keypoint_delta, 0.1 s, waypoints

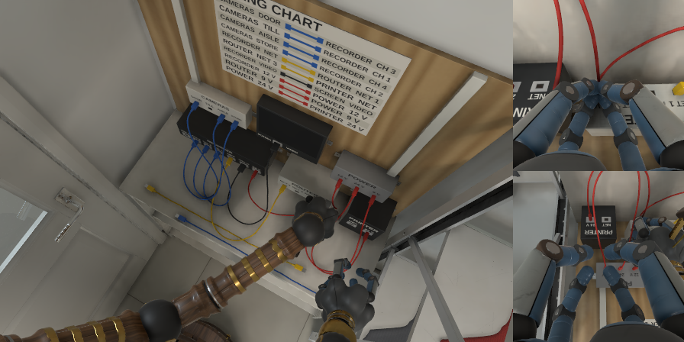R 245 1005 112, 33 72 61, -37 -49 79, 28, tips 0 -24 179, 25 0 179, 0 24 179, -24 0 179. L 201 1170 324, 25 88 40, -93 33 -16, 0, tips 0 9 179, 9 0 180, 0 -9 179, -9 0 180. Base. Camera 1264, 0 93 37, 100 0 0

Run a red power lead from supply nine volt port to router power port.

R501500500499500499499500499t500500500i500500500m500500500r500500500 L502498504500500500500500500t500468476i456499460m500544461r545500460 B501500500
